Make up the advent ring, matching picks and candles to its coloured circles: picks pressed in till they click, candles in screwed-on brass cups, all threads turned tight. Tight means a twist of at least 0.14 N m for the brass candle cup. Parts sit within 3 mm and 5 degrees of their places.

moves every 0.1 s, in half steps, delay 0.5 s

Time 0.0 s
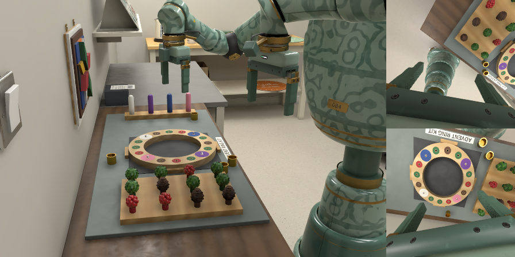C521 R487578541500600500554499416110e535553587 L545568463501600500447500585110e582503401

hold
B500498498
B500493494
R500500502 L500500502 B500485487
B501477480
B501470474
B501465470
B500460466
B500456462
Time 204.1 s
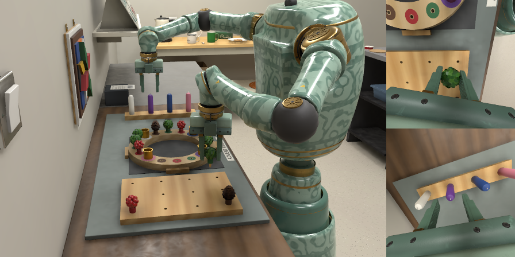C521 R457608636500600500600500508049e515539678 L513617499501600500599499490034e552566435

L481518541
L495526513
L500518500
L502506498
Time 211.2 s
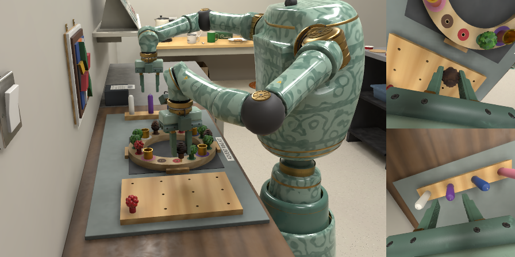C521 R457608636500600500600500508049e515539678 L491616504501600500593499537031e536565447

L500520500
hold
hold
hold
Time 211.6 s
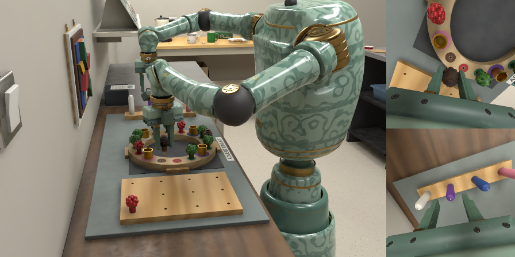C521 R457608636500600500600500508049e515539678 L479618519501600500590499544031e523566462

L502506498500502502500
L502514498500504502500
L500522498
L500526498
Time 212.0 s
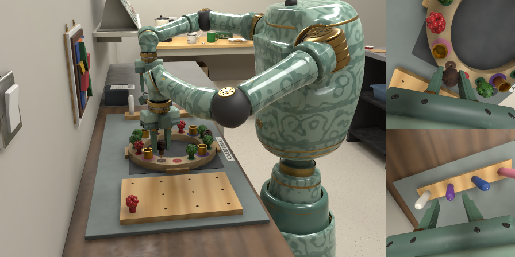C521 R457608636500600500600500508049e515539678 L477622521501600500590499545031e523569465

L500526500
L500524500
L500516498
L500514498
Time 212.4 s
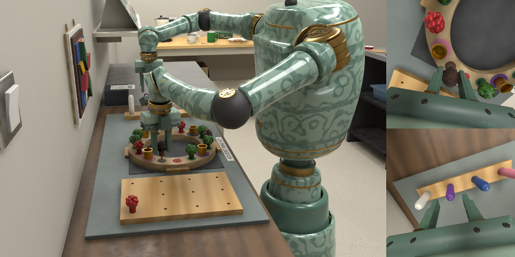C521 R457608636500600500600500508049e515539678 L478624521500600500590500543031e523570465

L500506498
L500496498
L500494498
hold
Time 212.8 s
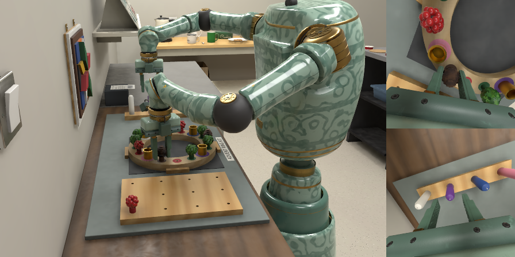C521 R457607636500600500600500508049e515539678 L477628521500600501590500543031e524572465

hold
hold
L500494500500500500517
hold
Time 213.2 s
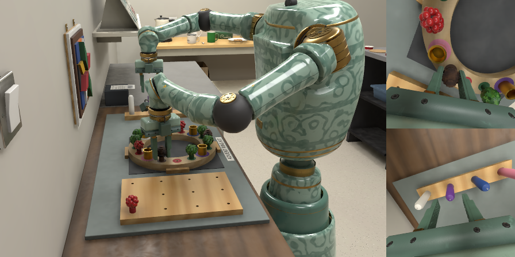C521 R457608636500600500600500508049e515539678 L477628521500600500590500543031e524572465

hold
hold
L502494500
L502460500
L501426496
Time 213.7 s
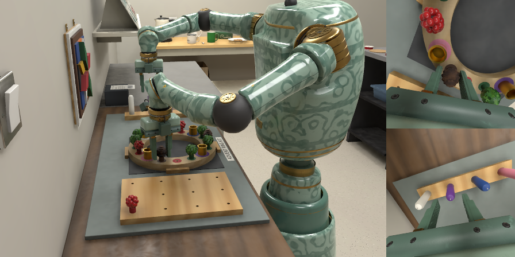C521 R457608636500600500600500508049e515539678 L477627521500600501590500543047e524572465

L497416477500496500500
L491422453500492500500e504456470
L489444428500488498500
L484466411500484498500
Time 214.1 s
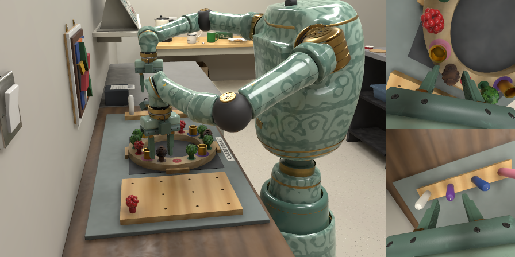C521 R457608636500600500600500508049e515539678 L477626521500600500590499543048e524571465

L482480402500482500500
L482486402500482500500
L484490401498484500500
L482492400498484500500
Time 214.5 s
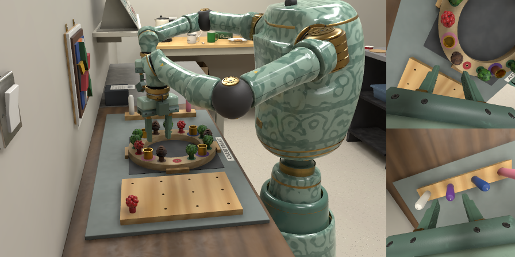C521 R457608636500600500600500508049e515539678 L476609514500600501589500546048e523561460

L482492400500482500500
L482494402500482500500
L482504402500482502500
L483522406498482502500
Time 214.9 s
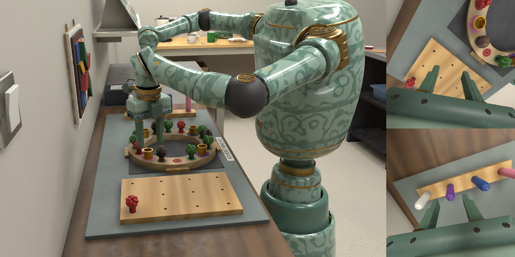C521 R457608636500600500600500508049e515539678 L472605493501600501582499558048e529557451

L486550421498482500500
L488570440500484500500
L493584464500486502500
L495584483498490502500
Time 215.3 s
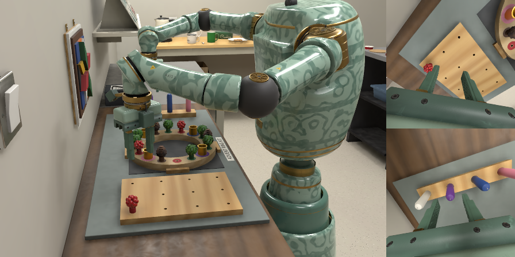C521 R457608636500600500600500508049e515539678 L467604472501600501574499568048e534556445

L499572496
L500556500
L502530502
hold
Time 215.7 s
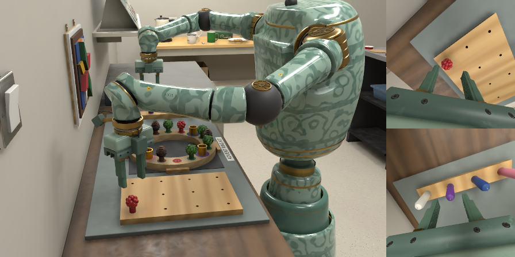C521 R457608636500600500600500508049e515539678 L465615456501600501564498577048e536559445

hold
L500500500
L500500500
L500500500500500500460
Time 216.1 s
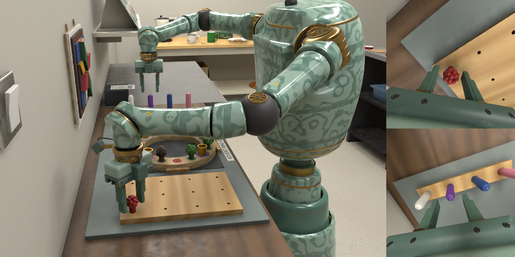C521 R457608636500600500600500508049e515539678 L464630455501600500562499579048e536566447

L502498500500500500460
L502498500500500500460
L502498500500500500490
L500482500500500500490
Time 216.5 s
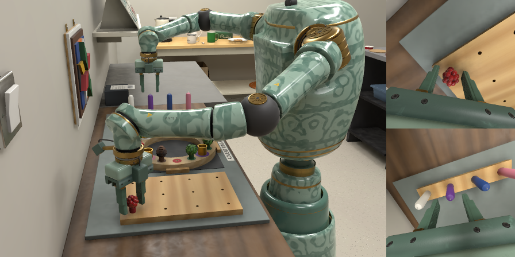C521 R457608636500600500600500508049e515539678 L464630455501600500562500578048e536567447

L500450500500500500490
L510438522500496500500
L526450563500492500500
L535470593500486500500
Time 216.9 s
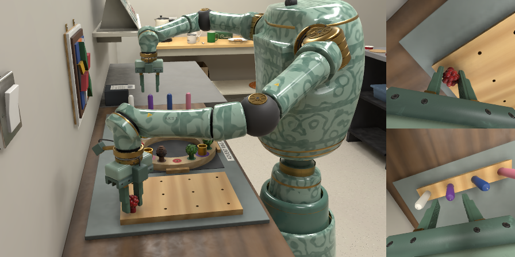C521 R457608636500600500600500508049e515539678 L464630455501600500562500578030e536567447

L539484604502480498500
L541492607502476498500
L540496609502476498500
L540498609500476498500
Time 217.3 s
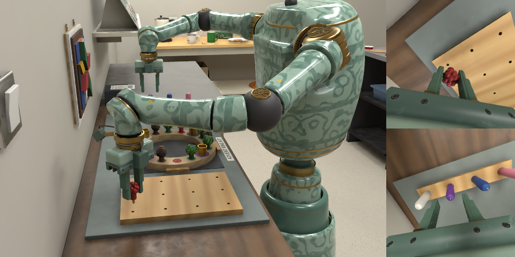C521 R457608636500600500600500508049e515539678 L466621458500600500560500580030e537564445

L540498609500476498500
L540500609502474500500
L540500609502474500500
L539502604502478498500
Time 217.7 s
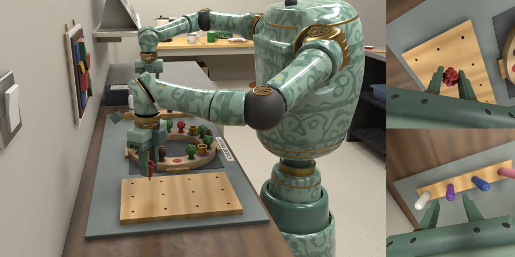C521 R457608636500600500600500508049e515539678 L474617480500600500548500588030e538562444

L537506596500484498500
L528514571500490500500e476516536
L513524533
L503524507
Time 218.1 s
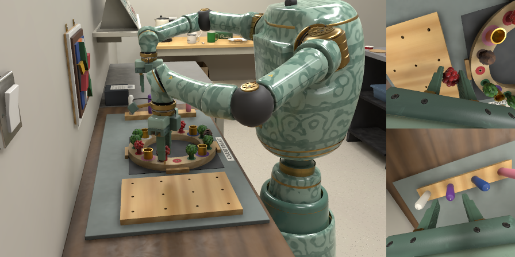C521 R457608636500600500600500508049e515539678 L482617503500600500530500595030e533562448

L500512498
hold
hold
hold
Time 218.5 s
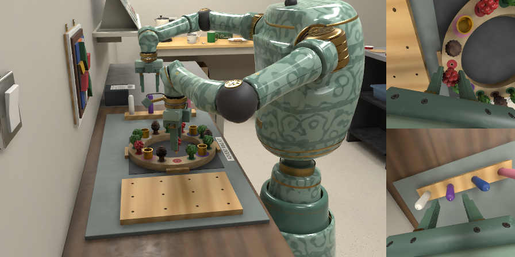C521 R457608637500600500600500508049e515539678 L489620521501600500520500598030e525563457

R500526500 L502504500500502500500
R500552500500502500500 L502512500
R500558502 L502522500500502500500
R500544502 L500526500
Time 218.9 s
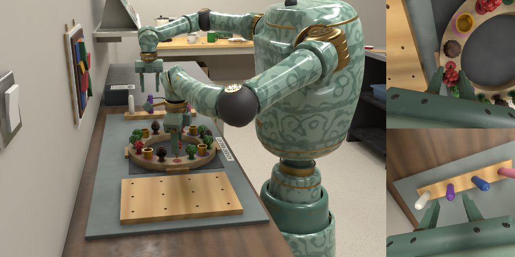C521 R457608636500600500600500508049e515539678 L489622521500600500520500598030e526565458

R502524500 L500526500
L502522498
L502514498
hold
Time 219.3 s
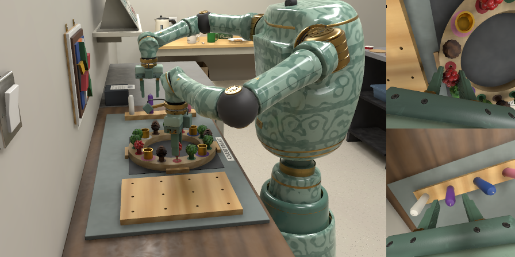C521 R457615636501600500600499507049e514542678 L489624521501600500521500598030e526566458

L502502500
L502492500
hold
L502492500
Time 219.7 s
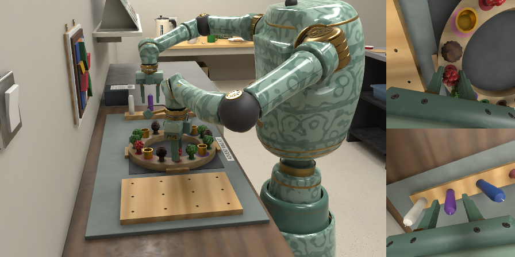C521 R457619637500600500600500507049e513544677 L489628521500600500522500598030e527569459

hold
hold
R500500500500500500460 L500494500502500498518
R502500500500500500460
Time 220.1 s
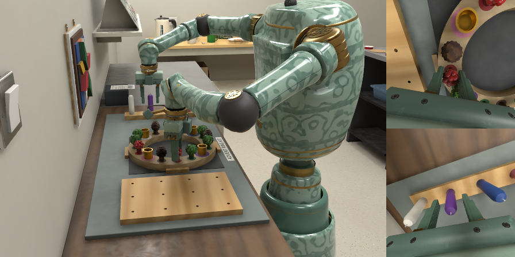C521 R457620636500600500600500507049e514544677 L489628521500600500521500598030e527569458

R502498500500500500460 L502496498500500500500
hold
R500492500 L500494500
R500460498 L500460500
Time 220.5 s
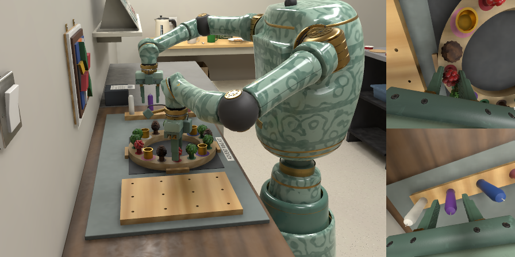C521 R457620637500600500600500507049e514544677 L489627521501600500522500598031e527568458

R504428493e507462506 L503424496
R519422467500496500500 L504408480
R534434438500494500500 L505410458
R543454413500492500500 L505432427
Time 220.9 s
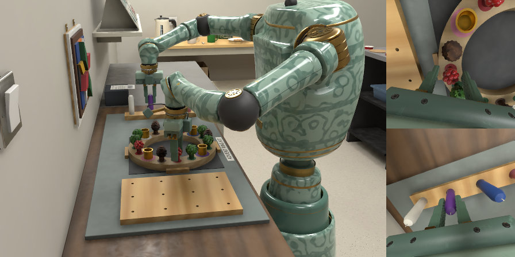C521 R457619637500600500600500507021e514544677 L489627521501600500521500598048e527568458

R547470404500490498500 L506458403500502498500e552480437
R550482398500488498500 L509482389
R550486398498486500500 L509496388
R552490399498488500500 L509506388
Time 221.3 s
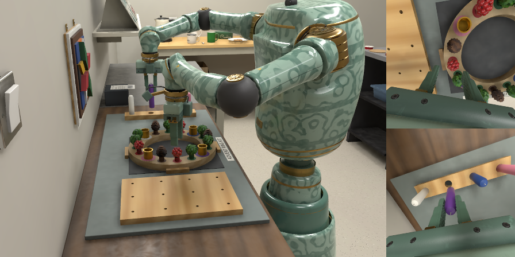C521 R459606632500600500600500509021e514538678 L489611518500600500521500598048e526559456

R552492399498488500500 L507508387
R552494399500488500500 L507510387
R550496398500488500500e458494428 L509510391498502502500
R550496400498488498500e461494422 L508508412
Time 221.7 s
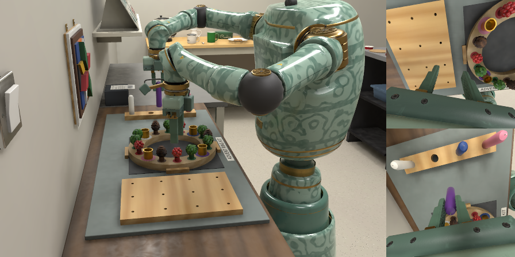C521 R469600611500600501599500516021e510535672 L491603497501600501522499597048e536553443

R550496400498486498500 L505504438
R552498401498486500500 L501502467
R552500399498488500500 L500500490
R550498398498488500500
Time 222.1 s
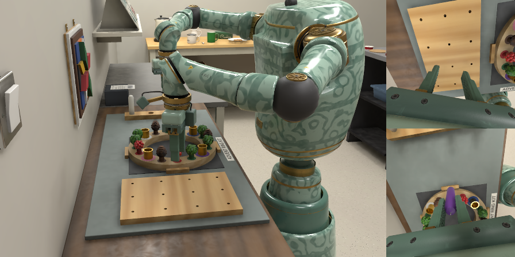C521 R480598589499600501597500525021e501535661 L492605473501600501523499597048e550553433

R550498398498488500500
R550502400500488500500
R549504402500488500500
R546510408498490500500
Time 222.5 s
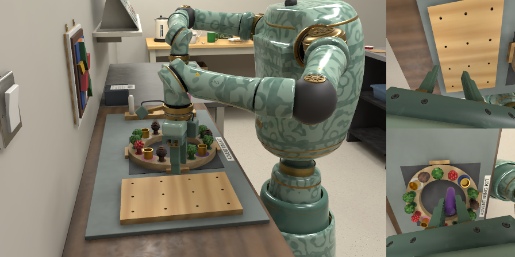C521 R491598568500600501594500535021e493534642 L493606461501600500523500597048e558553429

R539518420498494500500
R524524454
R507526485
R498518500
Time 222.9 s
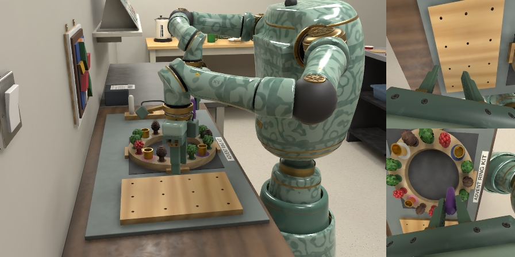C521 R502598546500600501590499543021e490535620 L493606461501600500523500597048e558553429

hold
hold
hold
R500506502
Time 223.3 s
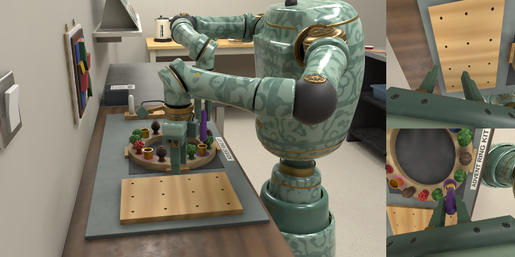C521 R509603532500600501589499546021e492538602 L493606461501600500523500597048e558553429

R500516502
R500524502500500502500
R500526500
R500524500
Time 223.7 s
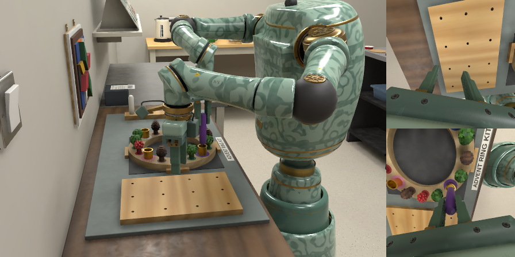C521 R509604532500600501589500546021e492540602 L493606461501600500523500597048e558553429

R500518500
hold
R502502500
hold
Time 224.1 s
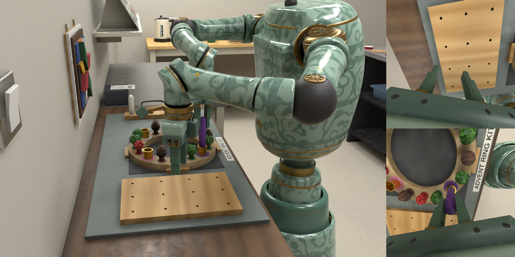C521 R509608533499600500589500546021e492542602 L493606461501600500523500597048e558553429

hold
R500502500500500500527
hold
hold
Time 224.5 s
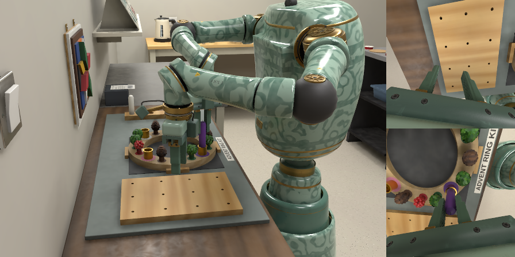C521 R509611532499600500589500546021e492544602 L493606461501600500523500597048e558553429

hold
R502474502
R502434500
R498418520
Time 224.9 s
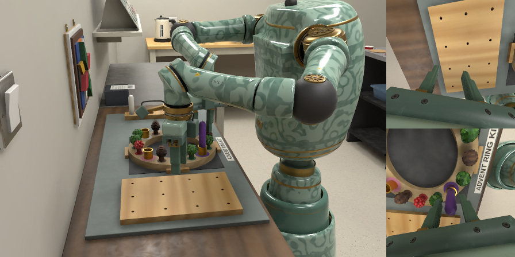C521 R509612532499600500589500546048e492544602 L493606461501600500523500597048e558553429

R496432556
R492458586
R489484602
R489500608500500498500
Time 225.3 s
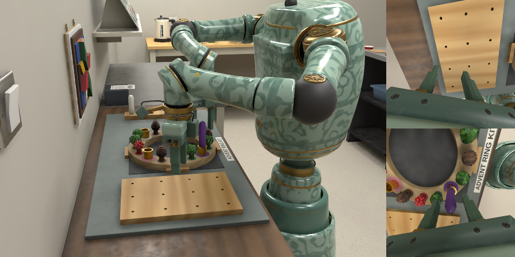C521 R509608533499600500589500546048e492543602 L493606461501600500523500597048e558553429

R489508610
R489512610
R489516608
R489518608
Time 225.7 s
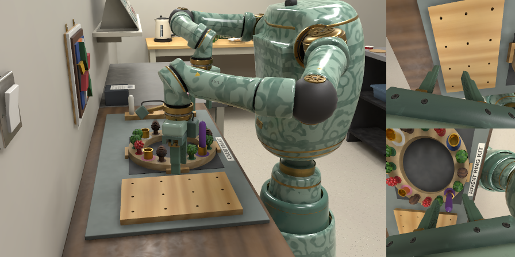C521 R507595545499600500589501546048e491534613 L493606461501600500523500597048e558553429

R489518608e544498610
R489518608
R489520608
R489522608
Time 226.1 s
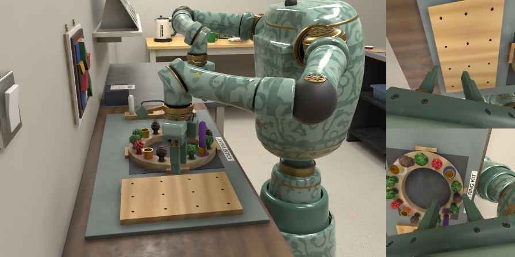C521 R505597569500600499589500546048e492534637 L493606461501600500523500597048e558553429

R489522608
R489522608
R489522608502502500500
R489524608
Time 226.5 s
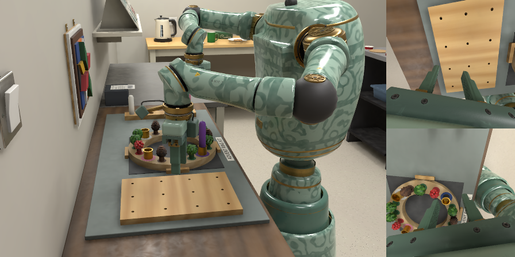C521 R502601592500600499589500546048e501535661 L493606461501600500523500597048e558553429

R489526608
R489530602
R490534594
R494540568
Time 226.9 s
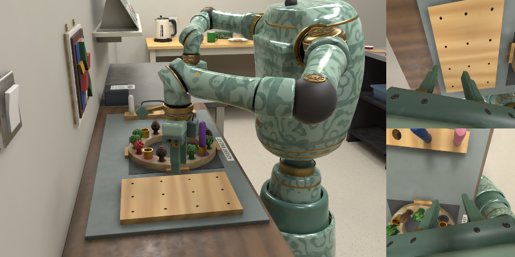C521 R500606614500600499589500546048e518538681 L493606461501600500523500597048e558553429

R499546533
R500538508
R500518500
hold
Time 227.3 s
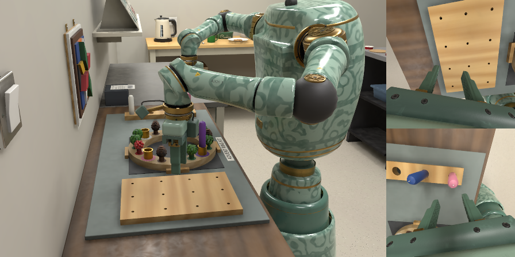C521 R497611636500600499589500546048e538542693 L493606461501600500523500597048e558553429

hold
R500498500500500500460
R500500500500500500460
R500500500500500500460
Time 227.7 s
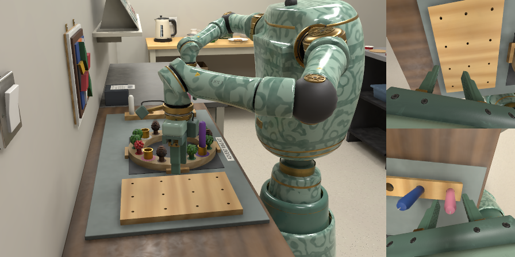C521 R496620643500600500589500546048e543544695 L493606461501600500523500597048e558553429

hold
R502494500
R500460500
R499428494
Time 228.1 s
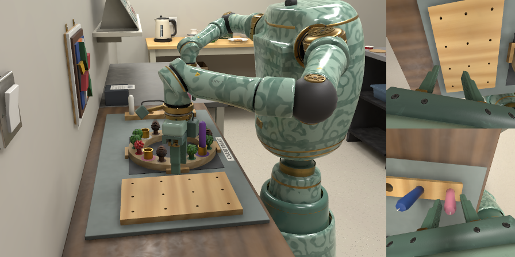C521 R496620643500600500589500546025e543544695 L493606461501600500523500597048e558553429

R493424466
R485436436e437472477
R477456413
R474470402
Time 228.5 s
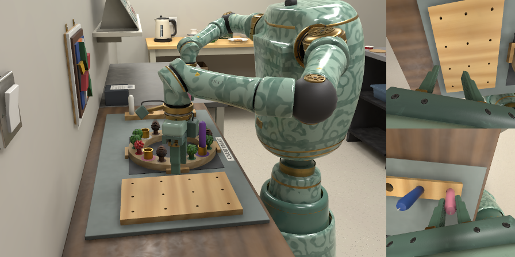C521 R496618643500600500589500546021e543544695 L493606461501600500523500597048e558553429

R475482397
R475486397
R475490397
R475492397
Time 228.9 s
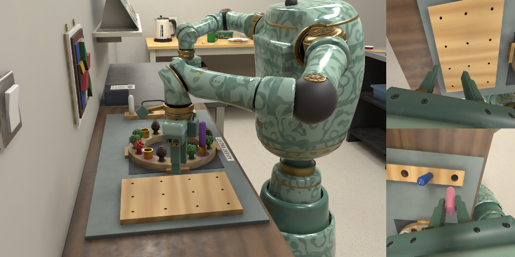C521 R494603633500600500589500545021e538540693 L493606461501600500523500597048e558553429

R475494395e429490411
R473494394
R473496396
R475498397
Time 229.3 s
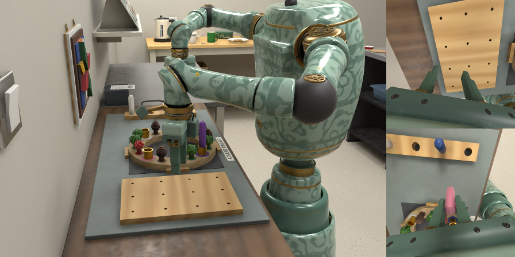C521 R488600611500600501589499545021e517535680 L493606461501600500523500597048e558553429

R475498397
R473498396
R473498396
R473500396
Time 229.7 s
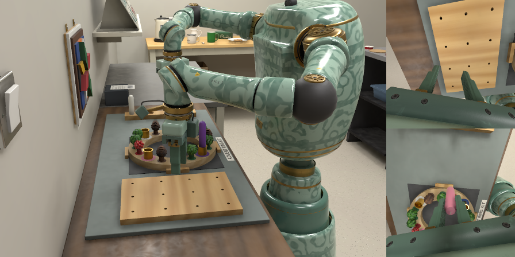C521 R483598589501600501589499546021e501533661 L493606461501600500523500597048e558553429

R473500396
R473500396
R473502396
R474506399
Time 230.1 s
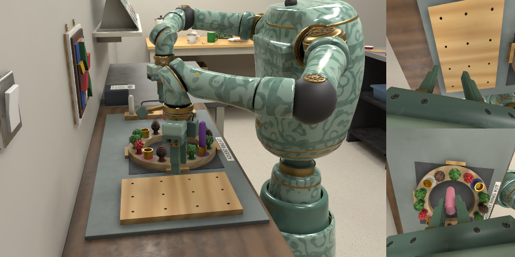C521 R477598567501600501589499546021e492534639 L493606461501600500523500597048e558553429

R475514407
R478520420
R486526452
R495528485
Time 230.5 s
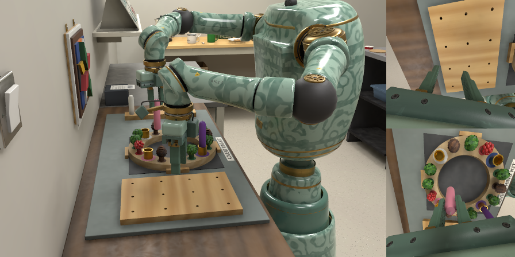C521 R471598544501600501589499546021e490535616 L493606461501600500523500597048e558553429

R498518502
hold
hold
R500500500
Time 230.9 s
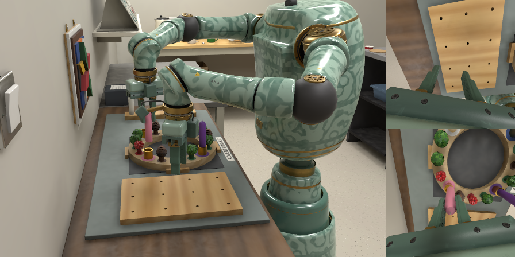C521 R467601525500600501589499546021e495538593 L493606461501600500523500597048e558553429

hold
R500500502500502500500
R502506502
R502516502500502500500
